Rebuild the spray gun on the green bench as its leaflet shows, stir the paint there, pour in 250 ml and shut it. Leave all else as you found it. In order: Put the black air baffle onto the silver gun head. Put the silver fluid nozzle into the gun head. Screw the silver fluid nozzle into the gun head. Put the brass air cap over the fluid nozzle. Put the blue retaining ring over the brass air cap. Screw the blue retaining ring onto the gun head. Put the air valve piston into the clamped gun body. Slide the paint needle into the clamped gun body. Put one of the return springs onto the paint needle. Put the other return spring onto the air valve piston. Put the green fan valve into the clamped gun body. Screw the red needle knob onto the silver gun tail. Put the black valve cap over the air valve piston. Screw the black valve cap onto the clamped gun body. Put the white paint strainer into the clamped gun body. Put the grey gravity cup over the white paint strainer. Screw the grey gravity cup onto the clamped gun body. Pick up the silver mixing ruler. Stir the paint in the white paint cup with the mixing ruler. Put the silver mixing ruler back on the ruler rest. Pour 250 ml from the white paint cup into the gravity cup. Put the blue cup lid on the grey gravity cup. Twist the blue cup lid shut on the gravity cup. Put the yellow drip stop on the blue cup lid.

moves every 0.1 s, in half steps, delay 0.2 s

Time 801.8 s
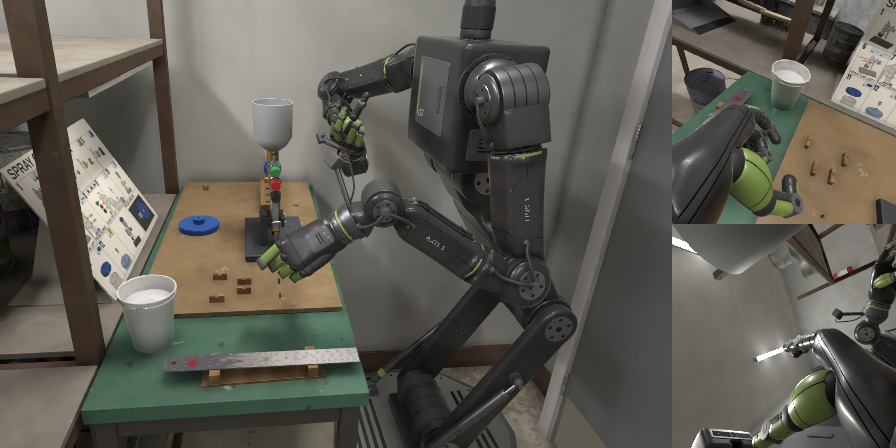C523 R507546529526407473451512413096t515488623i523605624m506607625r490540566l479539559e498554626 L473602449450570551565492575027t516482607i517424608m506456574r490460566l479461560e582606448

L490512426482458455500
R503498499 L492514431482458455500e403484488
L492514436482458455500e407478490
L493518443482460455500
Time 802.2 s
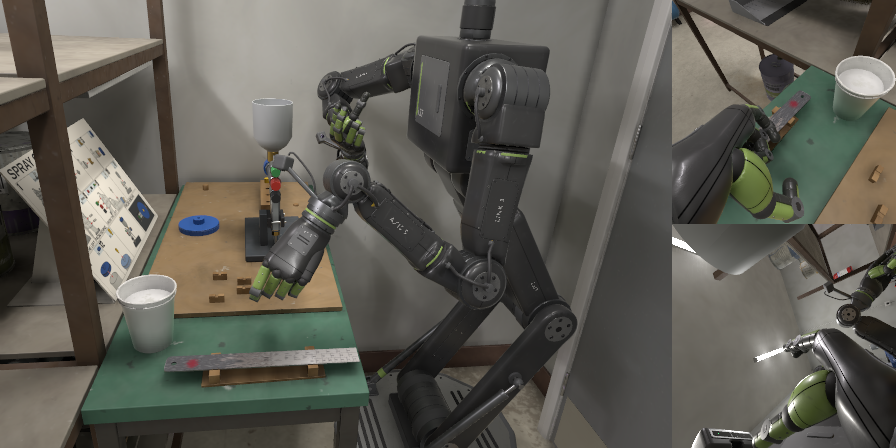C523 R507546529526407473451512413096t515488623i523605624m506607625r490540566l479539559e498554626 L470605431462589526533487593029t516484607i516422608m506456574r490460566l479461560e561606445

L494522448483462458500
L496522458485466463500
L500520469487474471500e451486523
L501518480492482480500e468494529
